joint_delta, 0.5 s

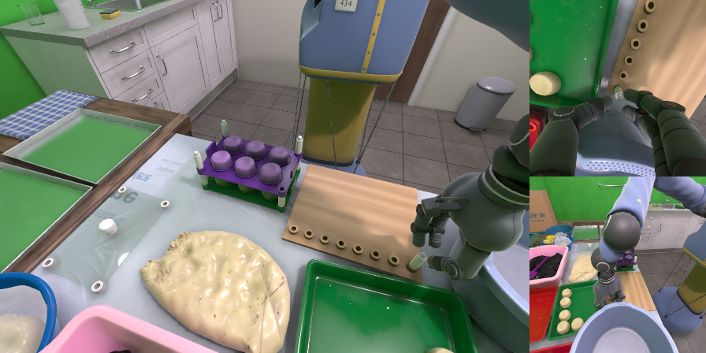R joints 110 -6 -121 71 -66 32 -25, 835 185 101, -6 -1 -100, -98 -21 6, 16, tips 0 -20 177, 15 19 178, -15 19 178. Torso joints 563. Camera 1119 -45 520, -66 -20 -72, -27 96 -2

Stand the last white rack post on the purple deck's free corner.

R474498493495512481501490t500506500i500495500m500495500
